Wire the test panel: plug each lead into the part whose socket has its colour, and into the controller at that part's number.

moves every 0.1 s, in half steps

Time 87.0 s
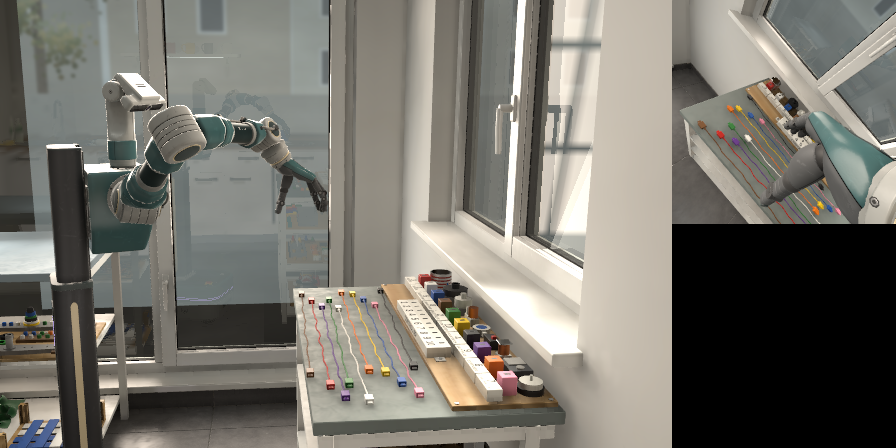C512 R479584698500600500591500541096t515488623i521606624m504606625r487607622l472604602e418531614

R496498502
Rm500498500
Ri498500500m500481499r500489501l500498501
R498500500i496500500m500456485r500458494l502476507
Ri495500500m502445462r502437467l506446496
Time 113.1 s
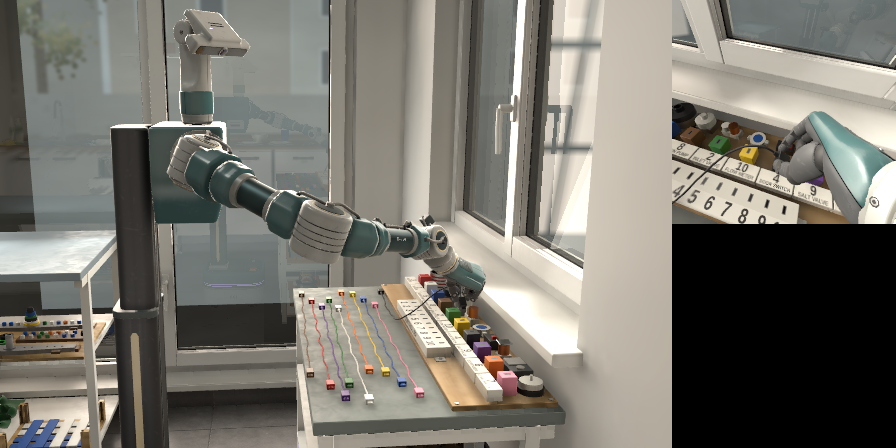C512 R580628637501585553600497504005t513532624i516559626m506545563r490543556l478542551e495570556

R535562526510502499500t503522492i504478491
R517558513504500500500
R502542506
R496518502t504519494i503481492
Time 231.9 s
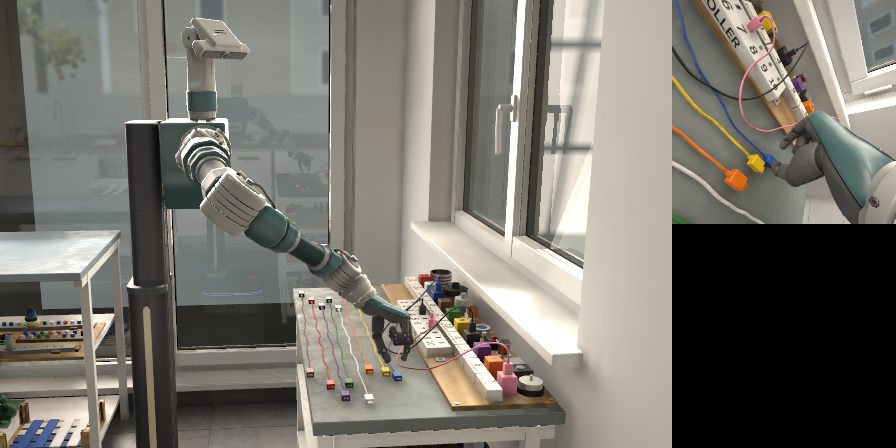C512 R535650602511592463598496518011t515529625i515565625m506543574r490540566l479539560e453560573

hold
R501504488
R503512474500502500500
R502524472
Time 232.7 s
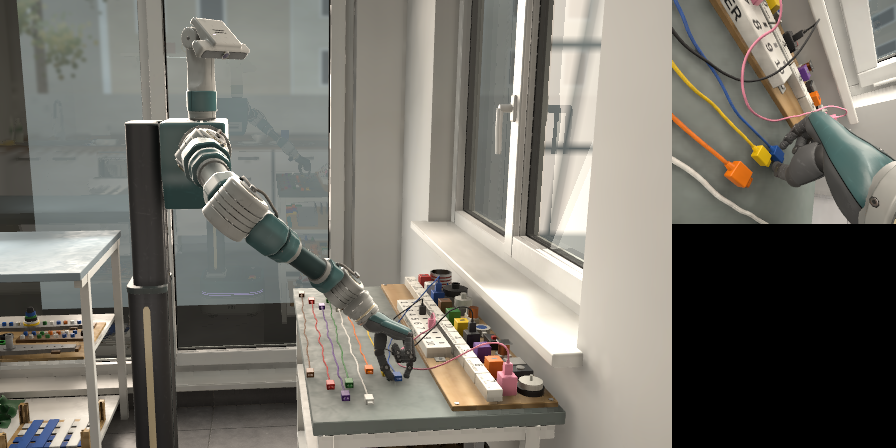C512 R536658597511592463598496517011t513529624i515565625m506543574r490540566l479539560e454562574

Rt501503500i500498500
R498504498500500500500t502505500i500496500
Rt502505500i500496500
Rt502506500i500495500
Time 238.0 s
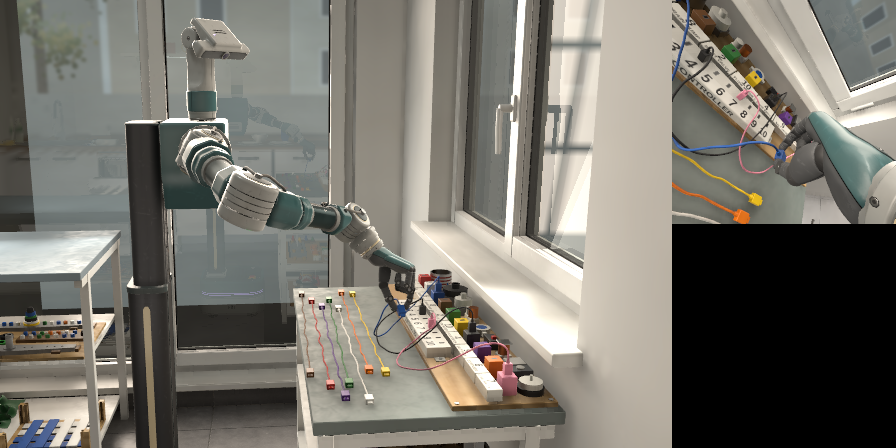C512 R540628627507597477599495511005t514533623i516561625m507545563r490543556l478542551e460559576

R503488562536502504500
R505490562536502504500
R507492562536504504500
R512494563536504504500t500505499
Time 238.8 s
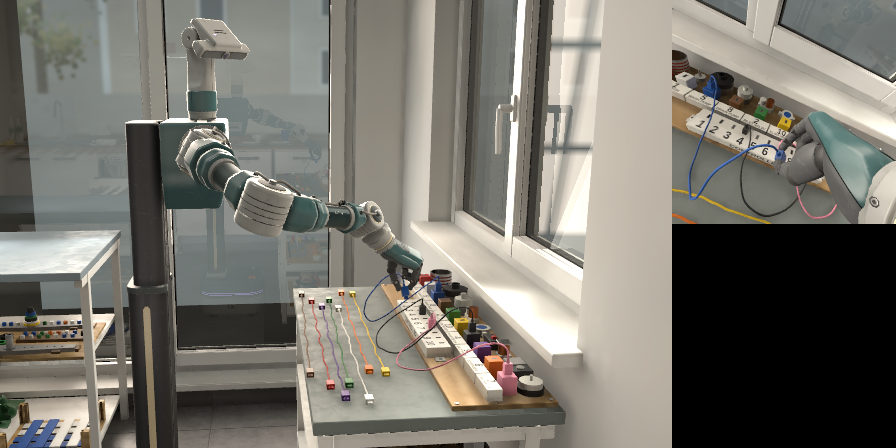C512 R546626656502595530600497504005t514532624i516561625m507545563r490543556l478542551e467563581

R550518571528502504500
R553536557520502503500t501507498i501494498
R542560538t501509498i501492498l501500500
R525570517t501510497i501490497
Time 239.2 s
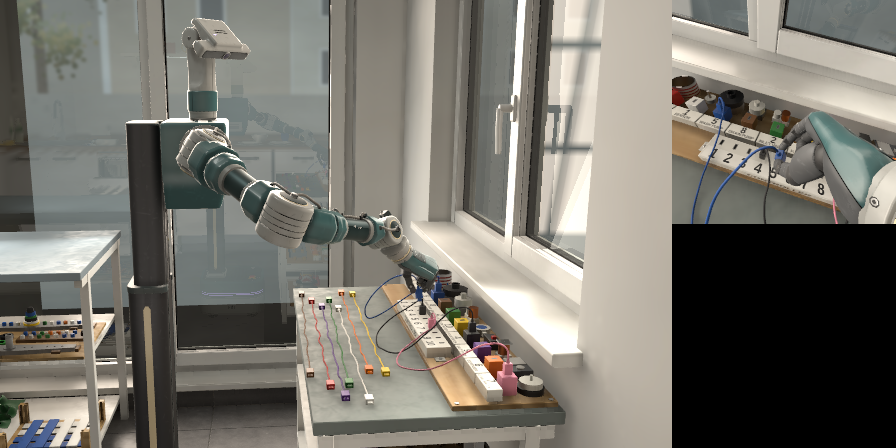C512 R556632668500590544600499503005t514533624i516560624m507545563r490543556l478542551e476571590

R508562506500500498500t501512497i502488497m500500499e511526521
R502540504t501509497i502490497
R506518508t501508498i501492497l500500499
R511504513t501505499i500495498
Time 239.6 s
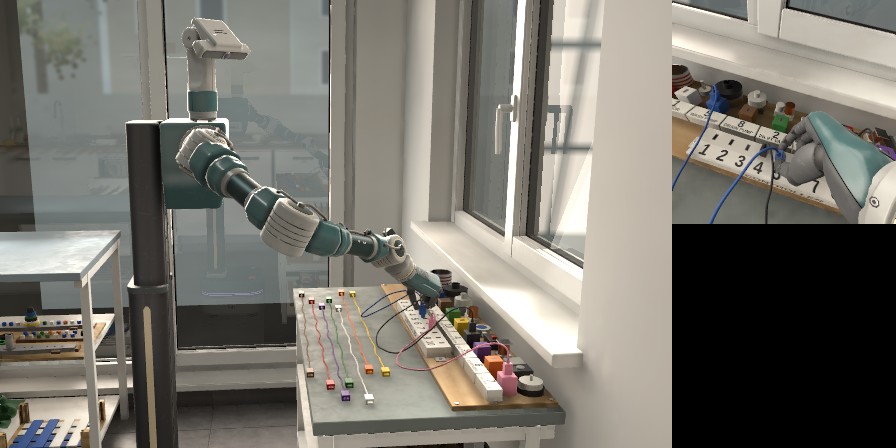C512 R559644670500590544600499503005t513533624i516560625m507545562r490543556l478542551e478576594

R513498515m499500501
R509496510t503507499l500500501
R498496500
R494498496
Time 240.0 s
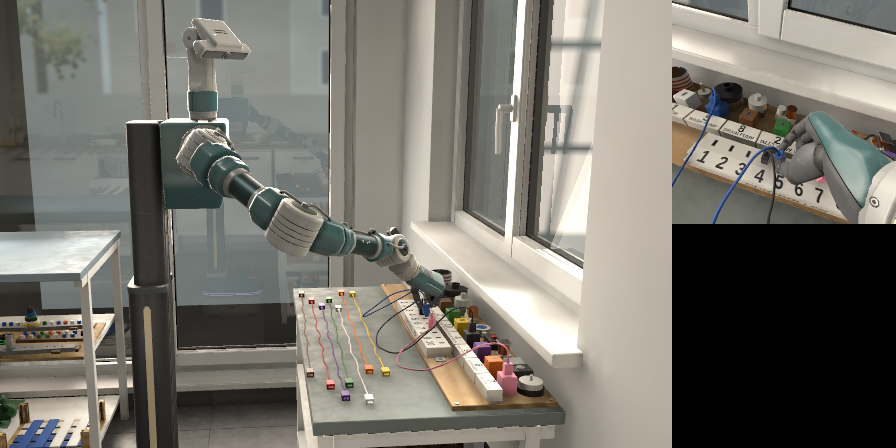C512 R561644671500590544600499503005t514533624i516561625m506545563r490543556l478542551e480576595

R494498496
hold
Rt501507498i501493499
hold
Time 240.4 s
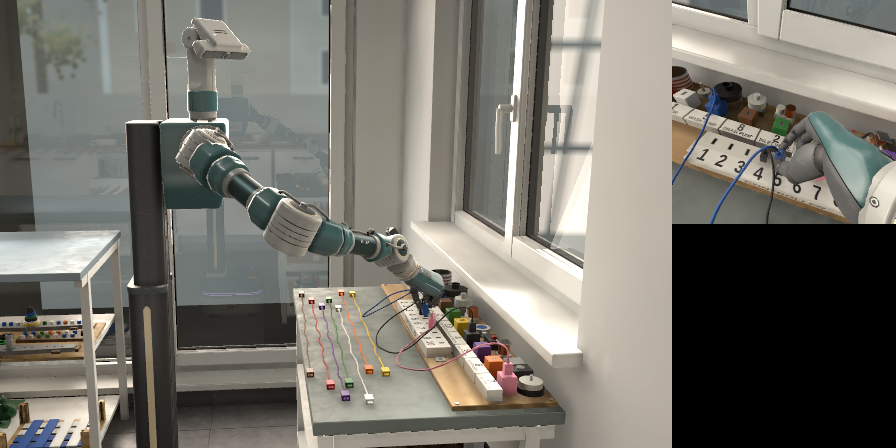C512 R561644671500590544600499503005t515533624i515561625m506545563r490543556l478542552e479576595

R498500500504500500500t501509497i501491497
R498502498512500501500i501490497l501500500
R498506496516500501500t501510497i502489497
R498508496514500501500
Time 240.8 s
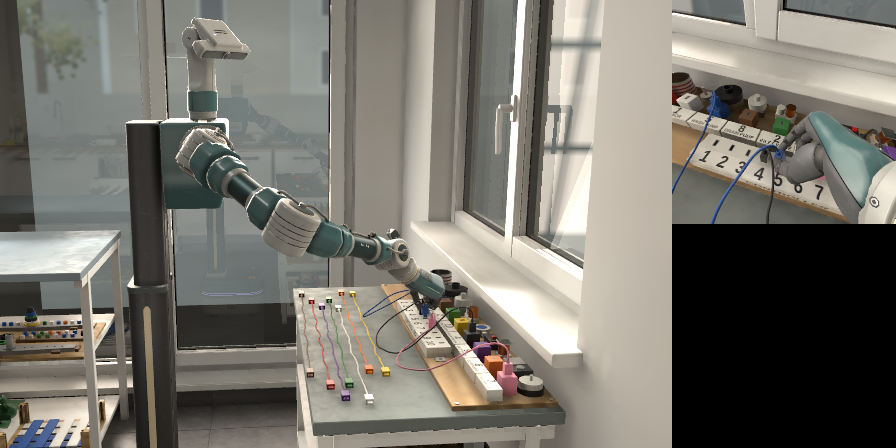C512 R561644670500586551600499503004t515533624i515561625m506545563r490543556l478542551e478576594

R498506498510500499500m500500499l500500499
R498504500
hold
R496502502
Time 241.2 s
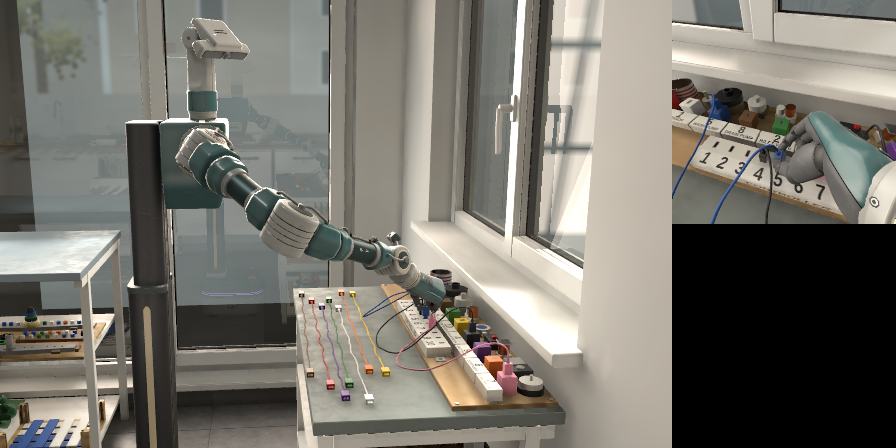C512 R561645670500584554600498503004t515533624i516560625m506545562r490543556l478542551e478576594

Rt501513496i501488496
Rt502515495i502485495
Rt502517494i503483494
R496502502494500500500t502523492i504478491
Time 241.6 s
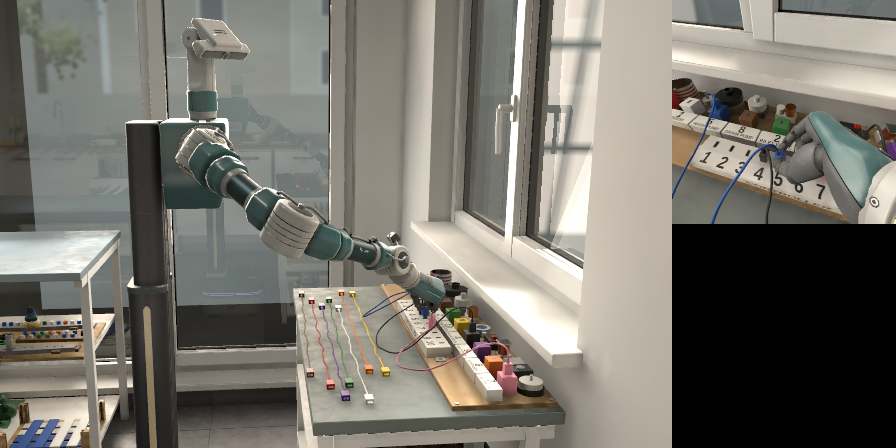C512 R561645670500584554600498503004t515534624i516560625m506545562r490543556l478542551e478576594

R496502500482500499500t502527489i504474488
R498502500472500498500t503527489i504473488
R498502500466500498500
R498502500464500496500
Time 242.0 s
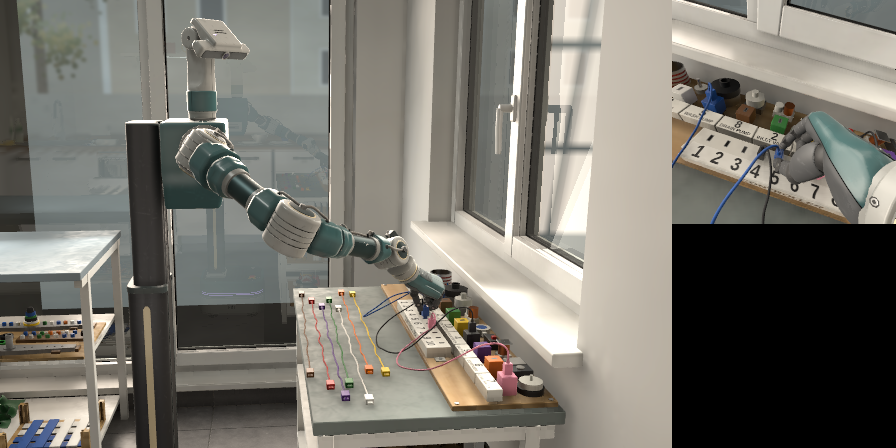C512 R561645669500591542600498503003t515534624i517560625m506545562r490543556l478542551e480577595

R498504500464500496500
R498504500464500496500e523494521
R498504500464500498500
R498504500470500498500
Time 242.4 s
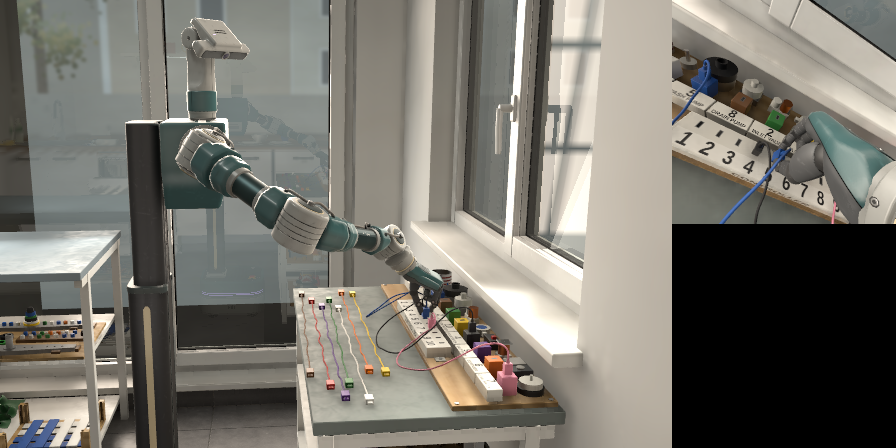C512 R561646668502599515600497504003t515534624i516559625m506545562r490543556l478542551e484576599

R496502502482500497500
R496502504t504528488i505473487
hold
hold
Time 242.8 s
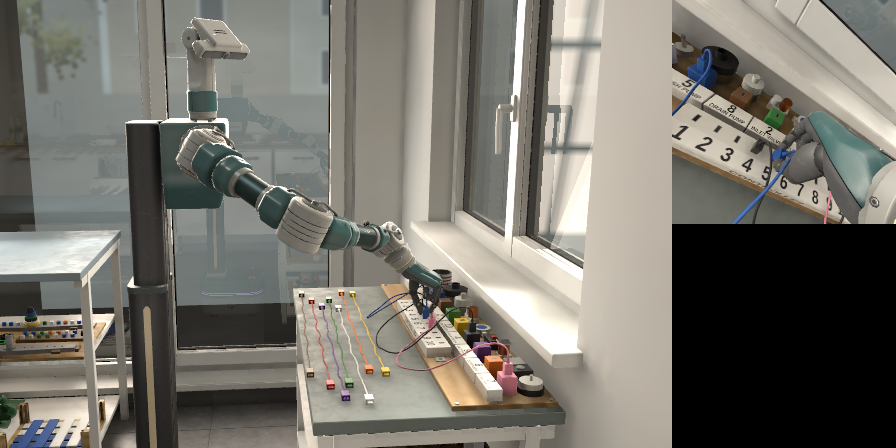C512 R561646668504600508600496504003t514534624i516559625m506545562r490543556l478542551e485576601

hold
hold
hold
hold
hold
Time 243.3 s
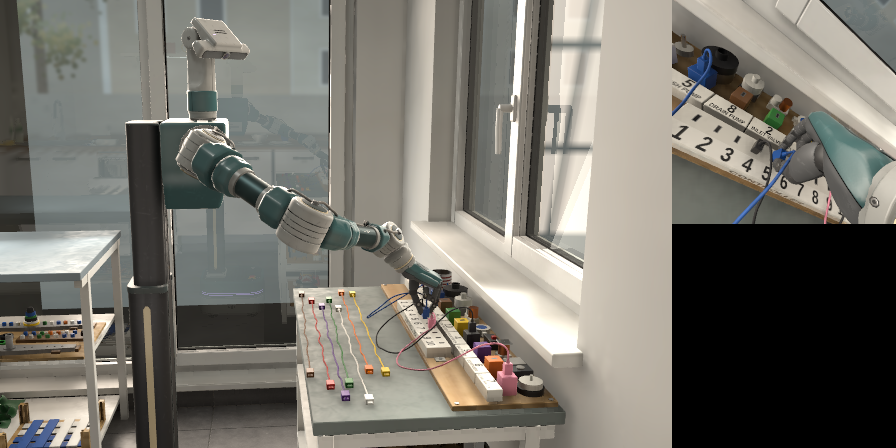C512 R561646668504600507600496504003t515534624i516559625m506545562r490543556l478542551e485576601

R498502502500496500500t503524491i504478491
R500502502500492500500t502520493i503482493
R498502500500492500500t502517495i503484495
R498502502500492500500t502515495i502486495
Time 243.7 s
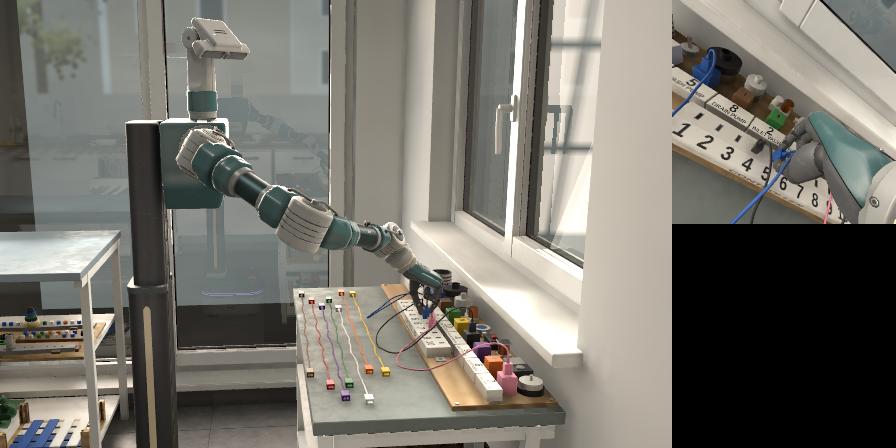C512 R561646668503600508600496508004t514533624i516559625m506545562r490543556l478542551e485576601

R498502502500496500500t502514496i502488496
R498502504502502502500t502513496i501488496
R496502506504506502500t502512497i501489497
R496502506504508500500t502511497
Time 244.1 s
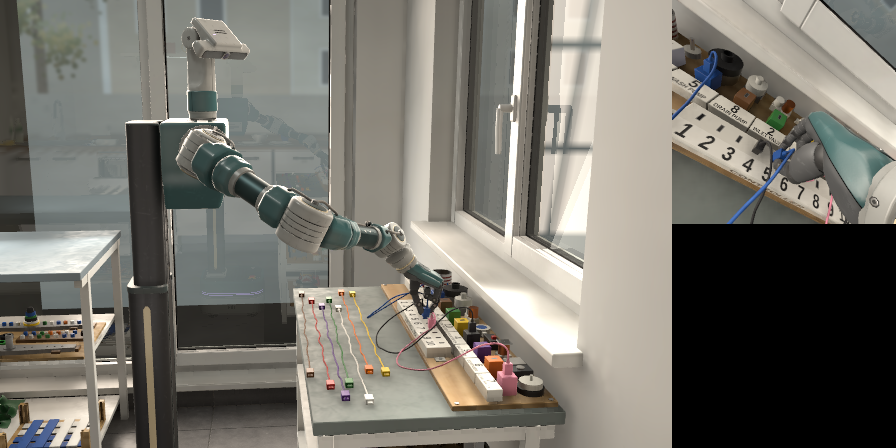C512 R561646669502600510600497508004t514533624i516560626m506545562r490543556l478542551e485576601

R496502504502508500500i502490497
Rt502510497
R496502504500502500500
hold
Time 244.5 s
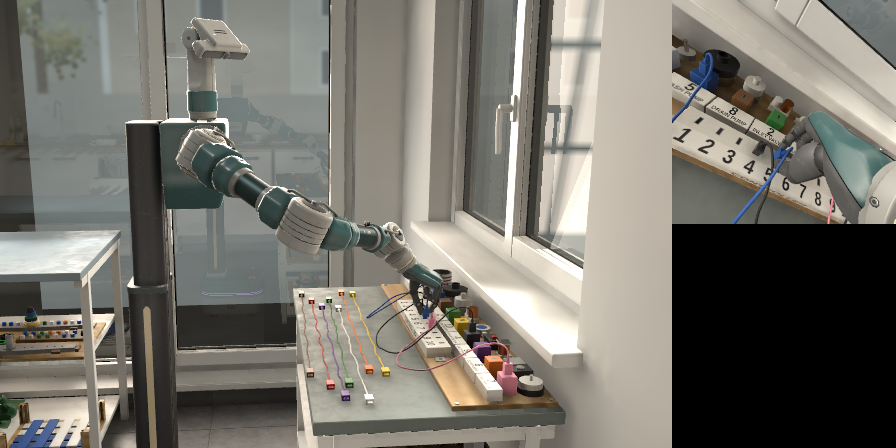C512 R561646669503599510600497504004t514533624i516560626m506545562r490543556l478542551e485576601

hold
Ri501490497
hold
R498502502500502500500t502514496i502486495m500500501l501500501
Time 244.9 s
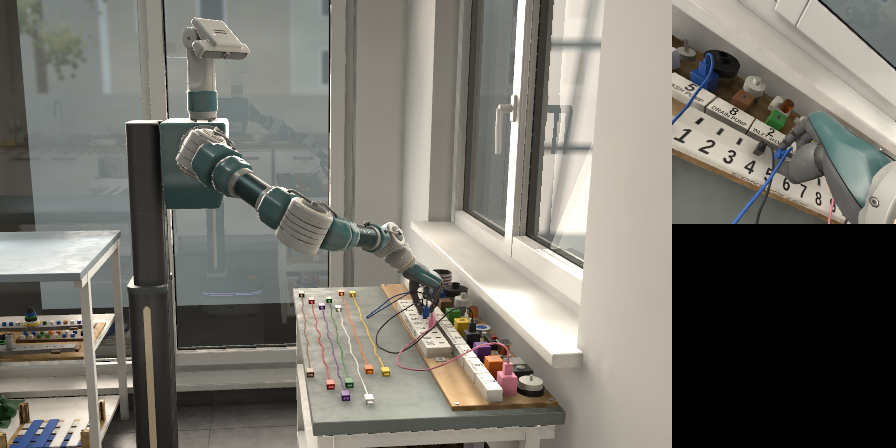C512 R561646669503599510600497504004t514533624i516560626m506545562r490543556l478542551e485576601

R496504502500508500500t503519494i503481493
R496506502500510500500t503519493
R496506504500510500500
hold
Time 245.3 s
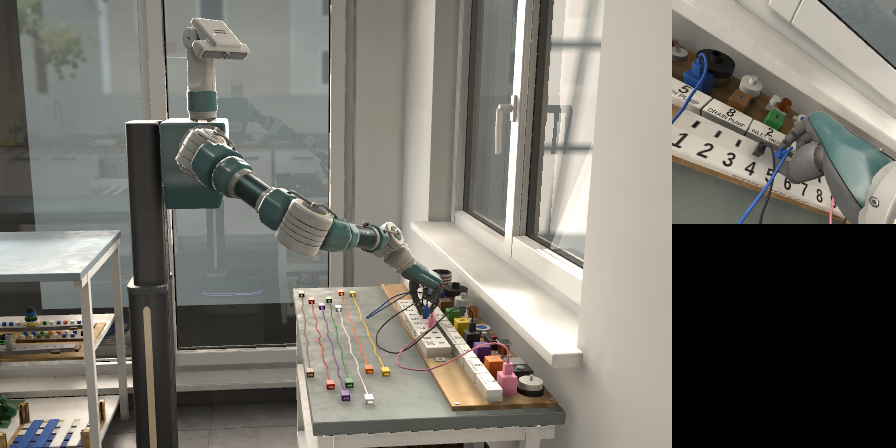C512 R561646669504599510600496498003t514534624i516560626m506545563r490543556l478542551e485577602

R496508502500494500500
hold
R496508500500508500500
R496508502500512500500
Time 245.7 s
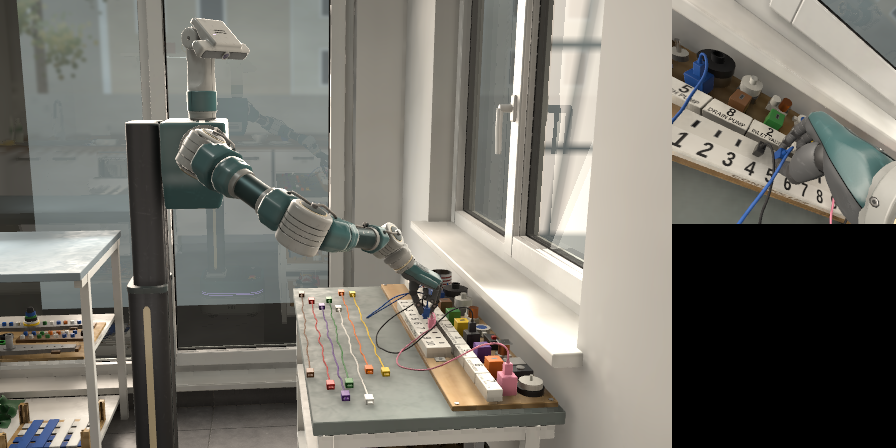C512 R561646669504599511600496498003t514534624i516560626m506545563r490543556l478542551e485578602

R496510502500502500500
R498506500500496500500
R496506500500496500500
hold
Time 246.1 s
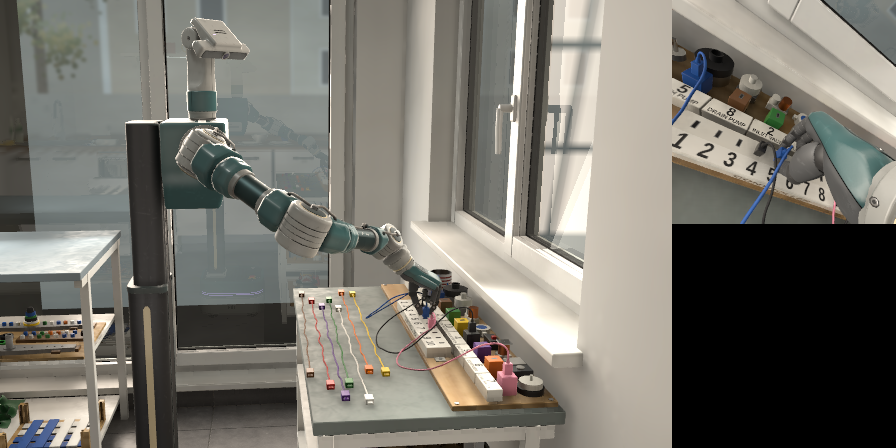C512 R561647669504599511600496498003t514534624i516560626m506545563r490543556l478542551e485578602

hold
hold
hold
R496506500498494500500t503522492i504477490
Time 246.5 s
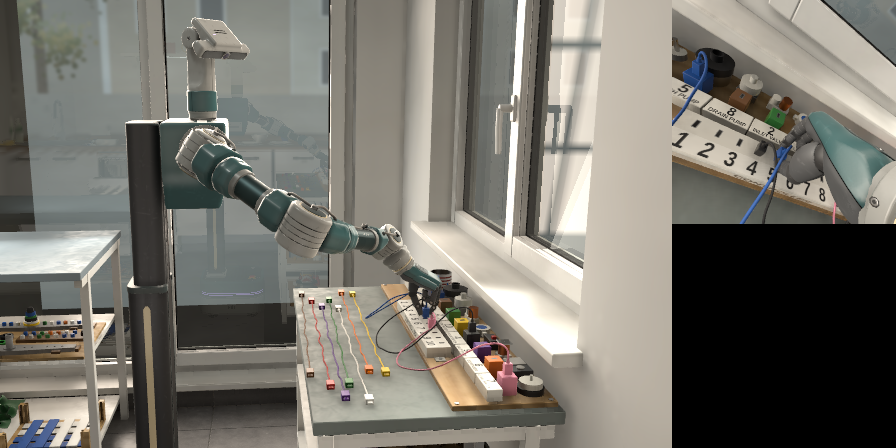C512 R561647669504599511600496498003t514534624i516560626m506545563r490543556l478542551e485578602

R496508500498492500500t505532485i506467482
R496512500500498500500t505534484i507465481
R496514502500506500500
R496516500500508500500t506535483
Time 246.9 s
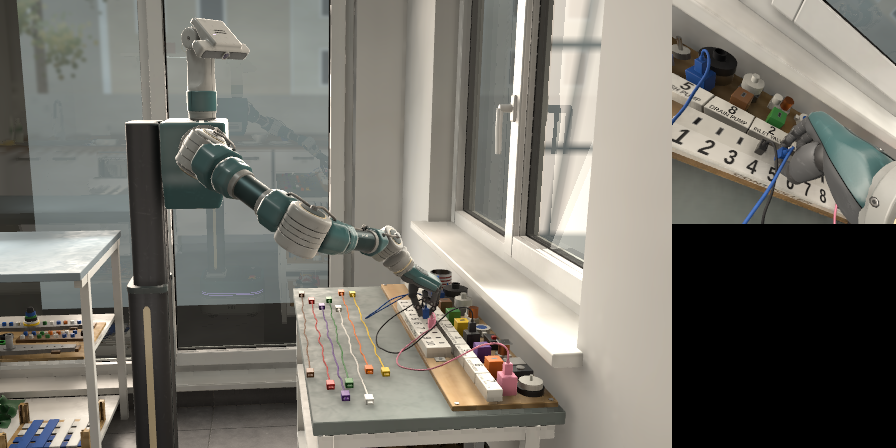C512 R561648669505599511600495500003t513534624i516559625m506545563r490543556l478542551e485579602

R496520500498506500500
R496520500498502500500
R496520498500498500500e500500500
R496520498
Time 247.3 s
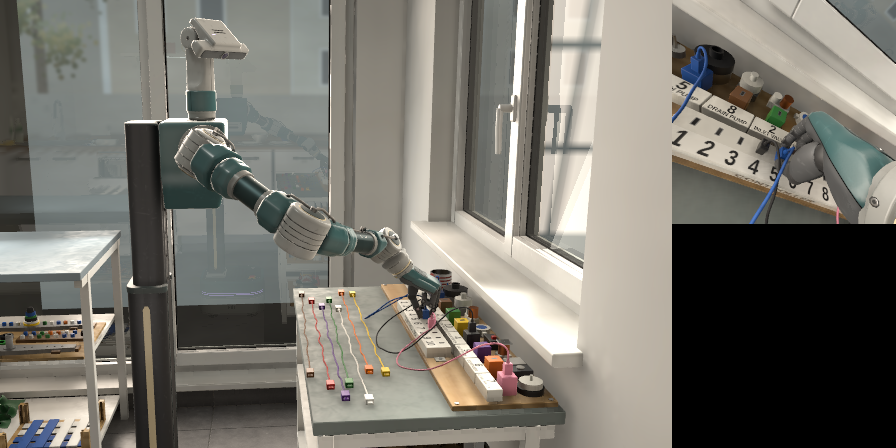C512 R561649669506599511600494498002t512534624i516559625m506545563r490543556l478542551e485579603

R496520498498498502500
hold
hold
R498510500t506533485i505469484l500500499
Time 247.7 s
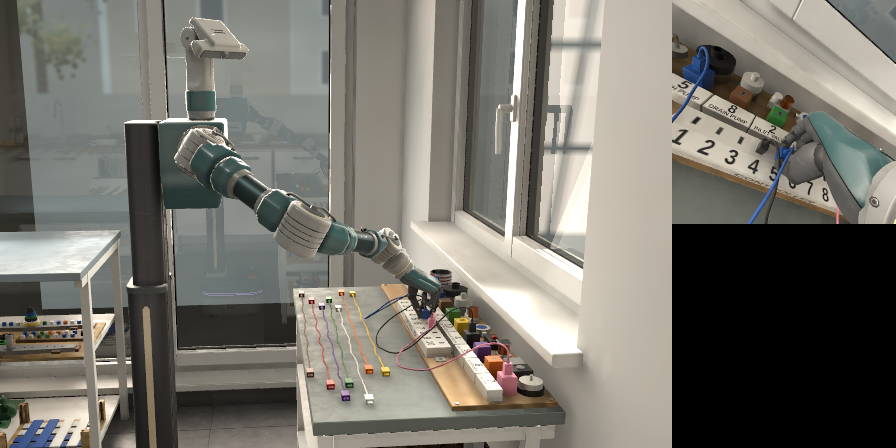C512 R561649669506599511600495499002t513534624i516559625m506545563r490543556l478542551e485579603

R498502502t504523491i503478490
R500502502t501508498i501492498l500500501
Rt499500500i498501500l500500501
Rt498500500i494502500
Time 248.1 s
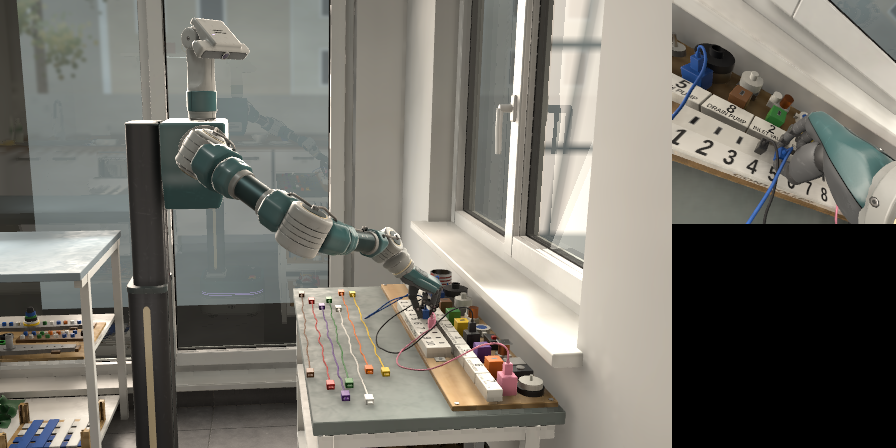C512 R561649669505599510600496499005t513533624i519560626m506545563r490543556l478542551e485579603

R498502502t499499500i498502500
Rt500499500i499502500
Rt500497499i498504499
Rt500497499i498502499
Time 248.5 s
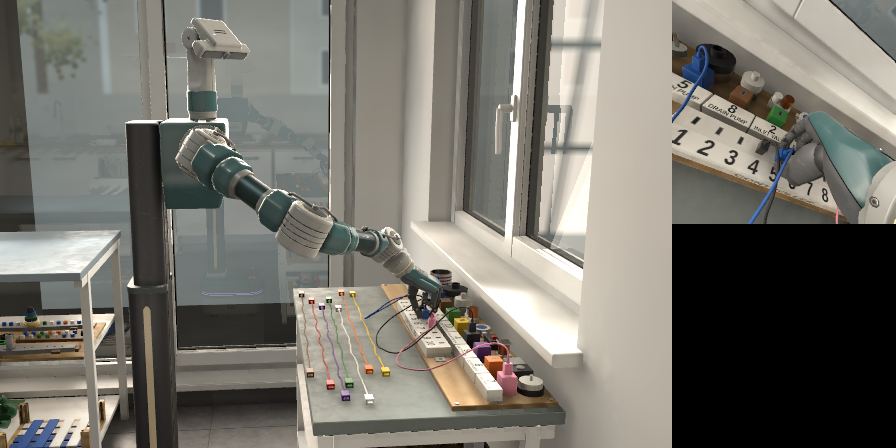C512 R561649669504599510600496499008t512531624i517563625m506545563r490543556l478542551e485579603

Rt500496500i499501500
Rt500497500
R496496502498498500500t500497500
R496478502488490499500
R498462504480482497500t502499501i499498500m500499511r500497510l501497508
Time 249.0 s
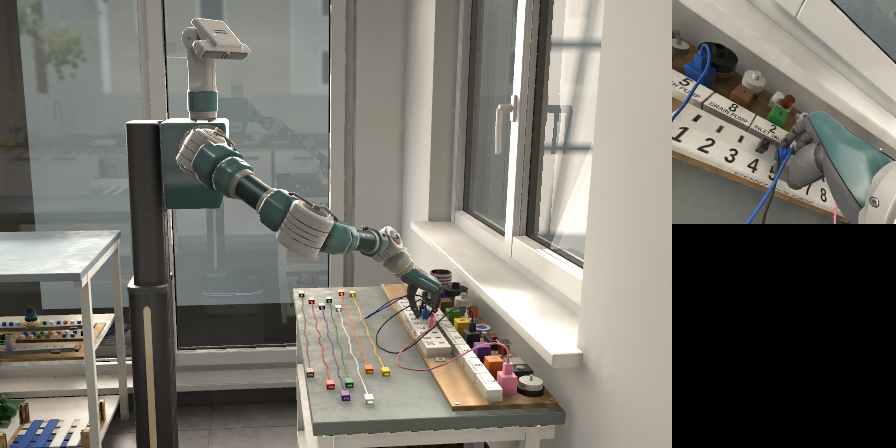C512 R561648669504600507600496502011t512528623i516564625m506545563r490543556l478542551e486578603

R500466504484486499500t503504501i500496500
R498482502t502508501i500495500
R498492502t501504500i500495500
Rt500504500i500497500
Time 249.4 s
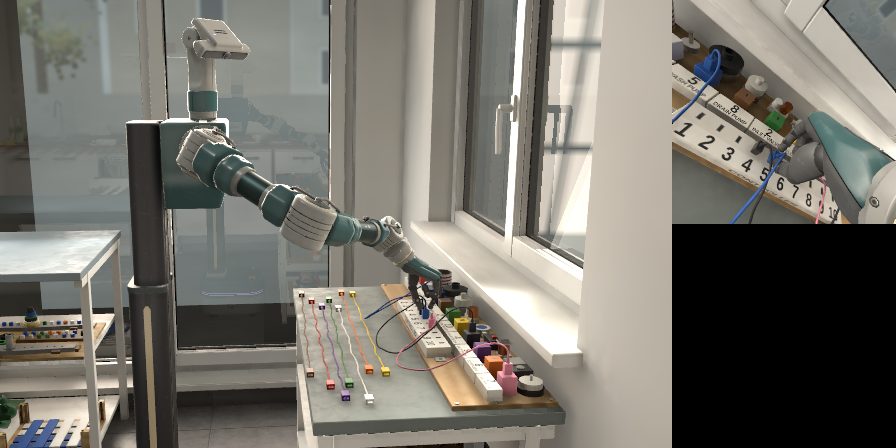C512 R561643669504600500600496509003t515533624i516559626m506544574r490540566l479539559e487575603

Rt500503499i500496499
R498502502t500507498i501492497m500500498r500500498l500500498
R498504502t500499500i500499500m500500501r500501500l501500500
R498506502t501503499i501497499m500500499r500500499
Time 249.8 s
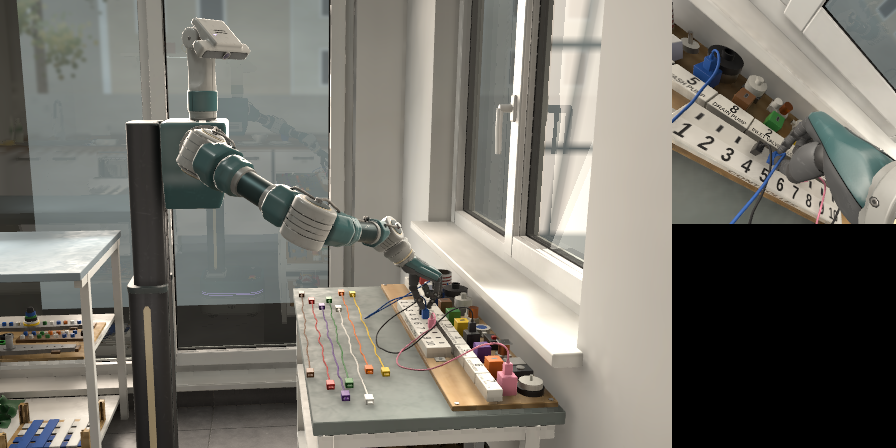C512 R561644669504600500600496508000t515537623i516555624m506544573r490540565l479539558e487575603

R496508500t501508497i501492497m500500497r500500497l500501498
R496510500t501512496i502488495r500500497l500500497
R496514500i502489496m500500497r500500497l501500497
R494518498m500500497r500500497l501501498
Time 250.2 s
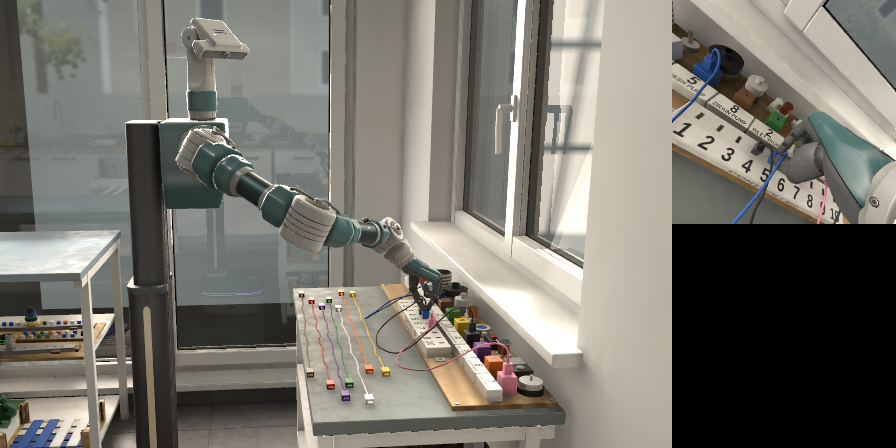C512 R561644669505600500600495509000t515538623i516554624m506544570r490540562l479539556e487575603

R494522498m500500497l501501498
R494526498m500500497r500500497l500500498
Rm500500497l500500498
R494526498498500502500m500500497r500501497l500500498
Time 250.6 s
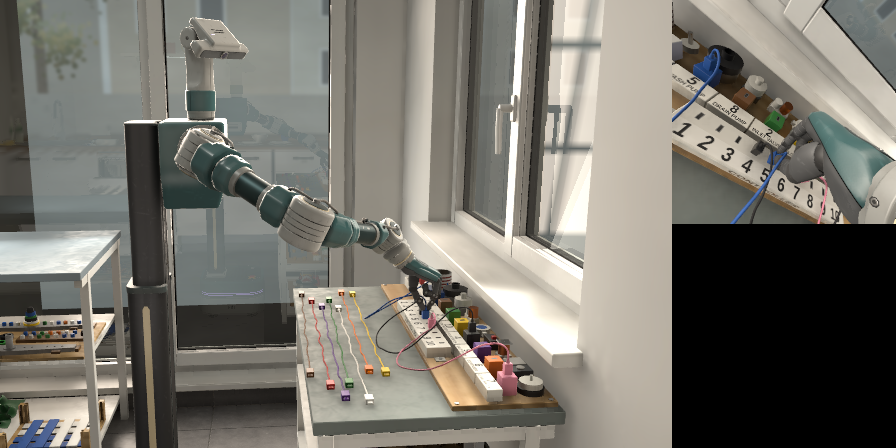C512 R561644669506600501599494509000t515538623i517554624m506544567r490540559l479540554e487576603

hold
Rm500500497l500501498
R494524498
R496512500m500501498r500501499
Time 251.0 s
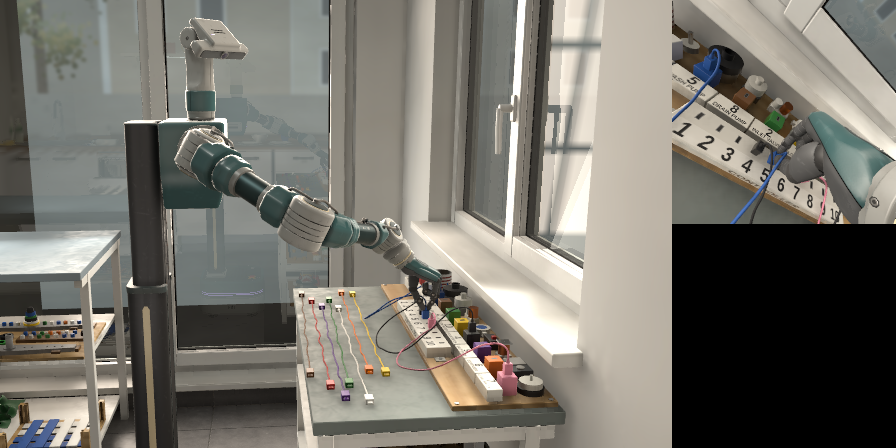C512 R561644669506600501599494509000t515538623i517554624m506544563r490541557l478541551e487576603

R498500502l500501500
R498498502t501505499i501495498m500500502r500500501l500500501
R498498502t500497500i499504500m500499507r500499506l501499505
Rt500492501i498511501m500500507r500499505l500498504
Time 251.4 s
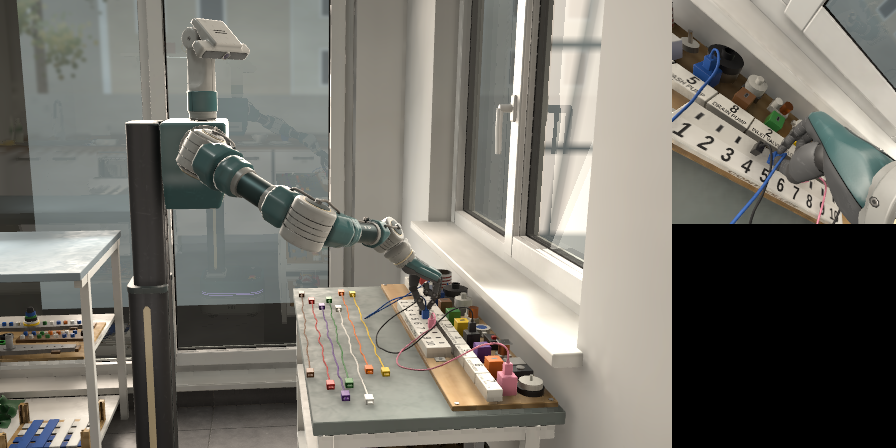C512 R561644669504600500600496509000t515536623i517555624m506544567r490541560l479540554e487576603

Rt500491501i498512501m500499508l500498506
Rt500493501r500500502l500499504
Ri500503500m500499504l501500504
Rt500499500r500500502
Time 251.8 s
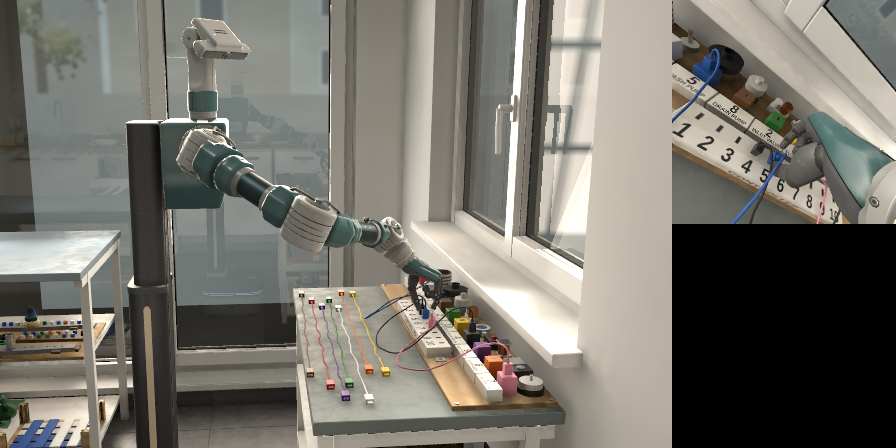C512 R561644670505600500600495509012t515528624i516565625m507543574r490541563l479539559e487576603

R496496500r500500502l500500501
R496476496t500501500
R491454488r500500502e497472480
R480446465496500498500
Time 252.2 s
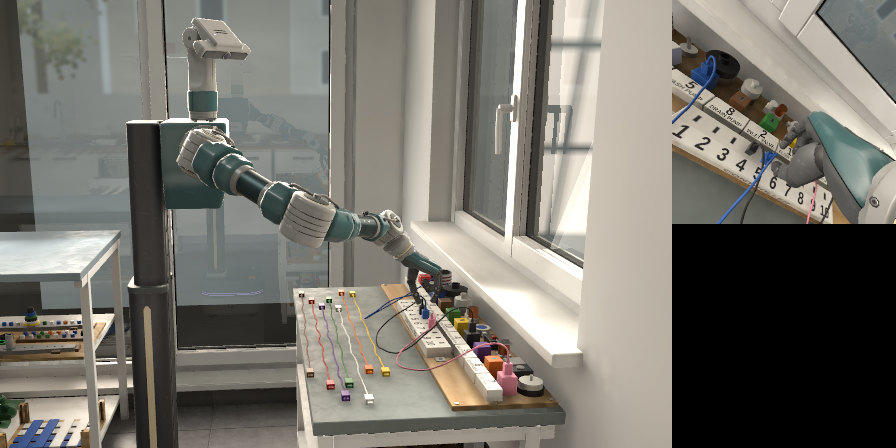C512 R560638667505600500600495509011t515529624i516565625m507543574r490541565l478539560e486573601

R467450444492500498500
R458462426486500499500
R451476419482500499500
R451488415478500499500
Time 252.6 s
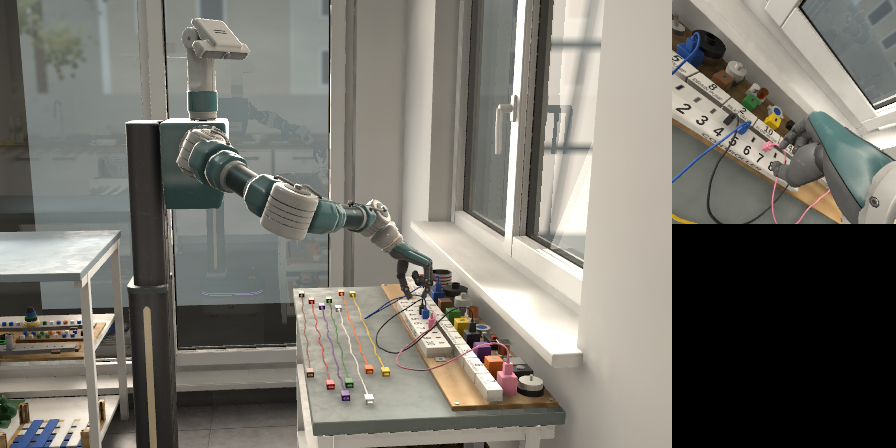C512 R551630651506599489599495509011t515529624i516565625m507543574r490541566l478539560e478566589

R451494415476500499500
R451498415476500499500e450472457
R449502415476500499500
R451508415476498499500
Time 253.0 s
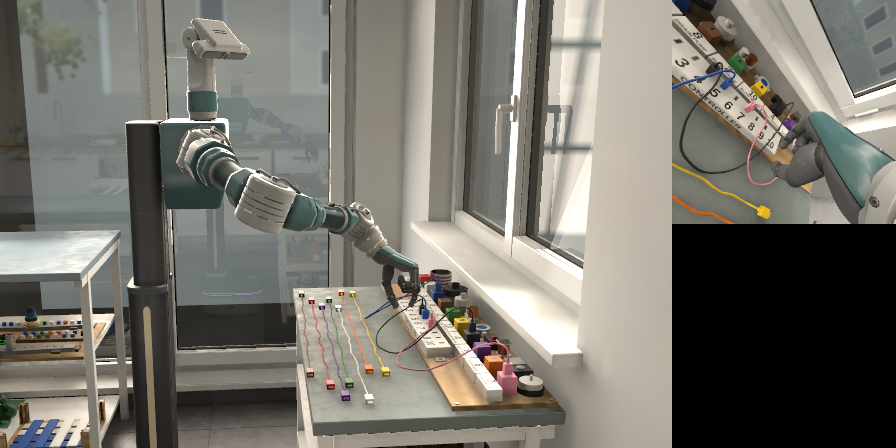C512 R542630633507596474599495510011t515529624i516565625m507543574r490541566l478539560e467561580

R451516417476498499500
R453528418478500497500
R458540424480500497500
R465560442484500499500
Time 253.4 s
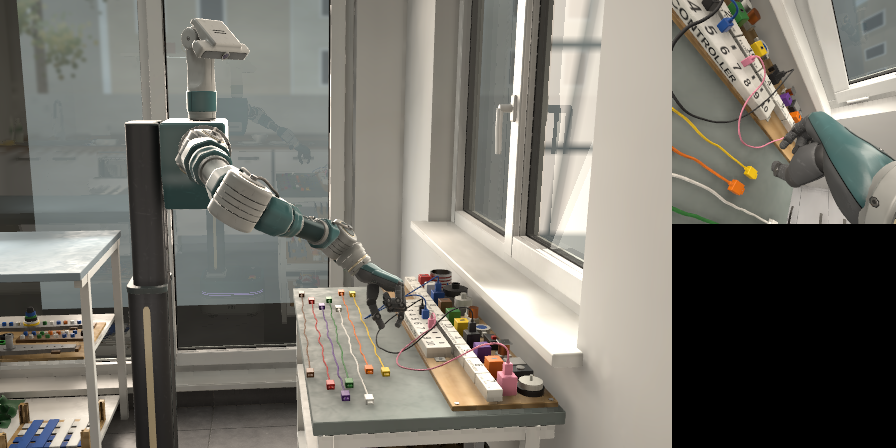C512 R532637613509590457599496512011t515529624i516565625m507543574r490541566l478539560e456559574

R476570461488500499500
R487566481492500500500
R494550494
R496528500
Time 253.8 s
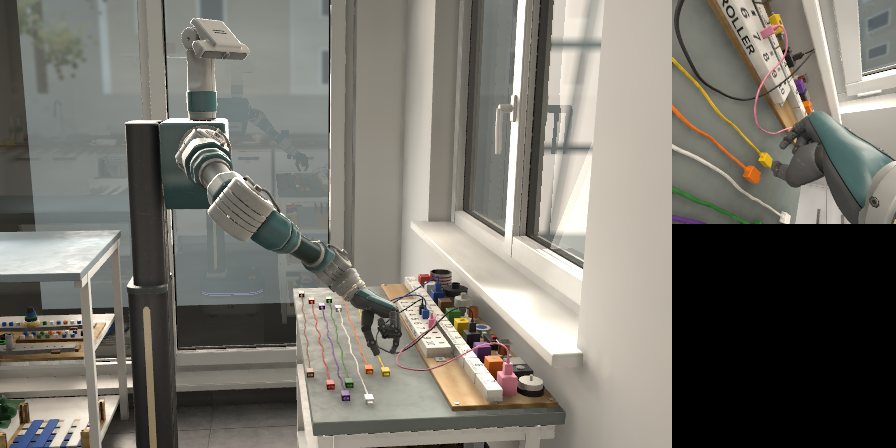C512 R529649609509588453599497512011t515529624i516565625m507543574r490541566l478539560e456563575

hold
hold
hold
R501506488512502499500
R503516478522502501500
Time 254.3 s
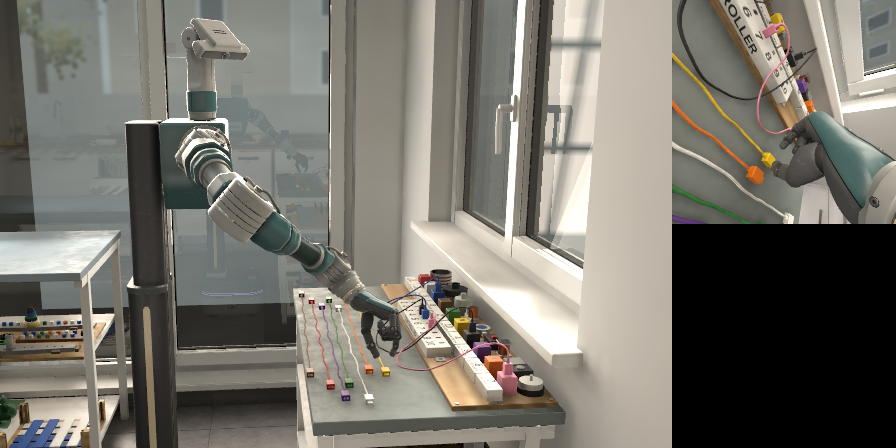C512 R529650609509588453599497512011t515529624i516565625m507543574r490541566l478539560e456563574

R501522478528502500500
R501526486528502500500
R500528494518502501500e500498500
R500524500
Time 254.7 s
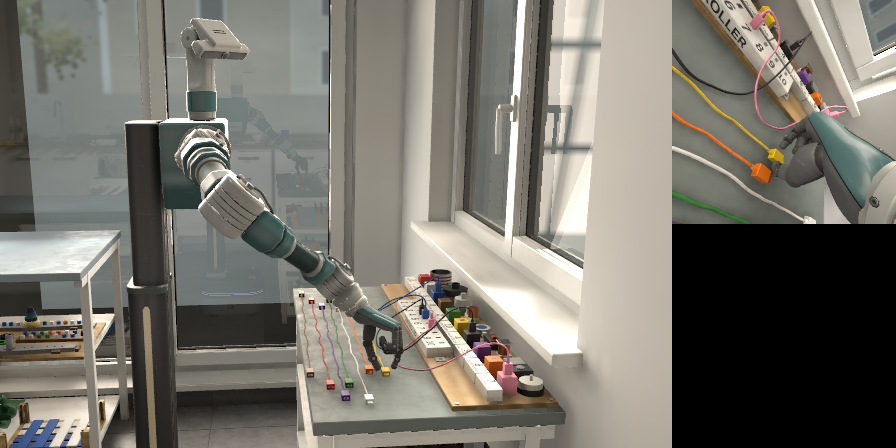C512 R530656604507595471599495509011t515529624i516565625m507543574r490541566l478539560e453561573

R500514504
Ri499500500
Rt501504500i499497500
Ri500496500
